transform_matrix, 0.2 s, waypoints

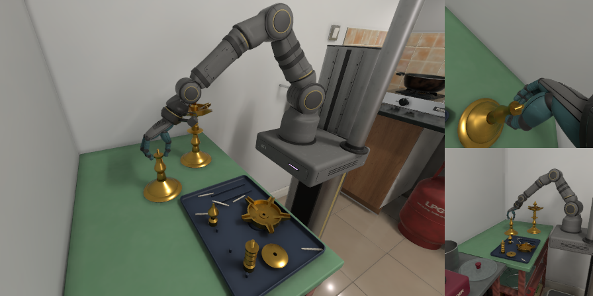R 569 -80 142, -1 -2 -100, 100 -10 -1, 31, tips 13 18 104, 18 61 105, 4 61 105. Base. Camera 664 483 467, -44 -76 -48, -88 48 4
matrix: 0.098 0.995 -0.007 0.569 0.995 -0.098 -0.020 -0.080 -0.021 -0.005 -1.000 0.142; gripper: 0.031; thumb: 0.013 0.018 0.104; index: 0.018 0.061 0.105; middle: 0.004 0.061 0.105
base: 0.000 0.000 0.000

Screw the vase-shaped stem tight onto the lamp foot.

matrix: -0.215 0.977 -0.005 0.569 0.977 0.215 -0.005 -0.082 -0.004 -0.005 -1.000 0.144; gripper: 0.030; middle: 0.004 0.062 0.105
